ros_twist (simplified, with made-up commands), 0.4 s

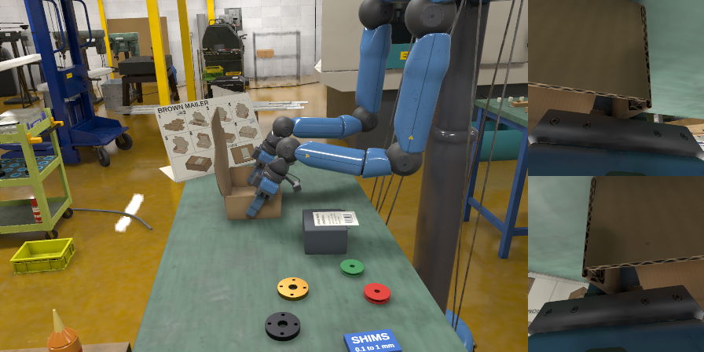R 522 -137 32, 53 -5 -85, 1 100 -5, 16. L 528 109 30, 54 0 -84, 2 100 1, 15. Base. Camera 521 1251 616, -3 -92 -38, -100 5 -4

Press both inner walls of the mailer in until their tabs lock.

right_twist: {linear: {x: -0.002, y: -0.005, z: -0.009}, angular: {x: -0.07, y: 0.00, z: 0.01}}
right_gripper: {position: 0.018}
left_twist: {linear: {x: 0.000, y: 0.000, z: 0.000}, angular: {x: 0.00, y: 0.00, z: 0.00}}
left_gripper: {position: 0.015}
cmd_vel: {linear: {x: 0.000, y: 0.000}, angular: {z: 0.000}}
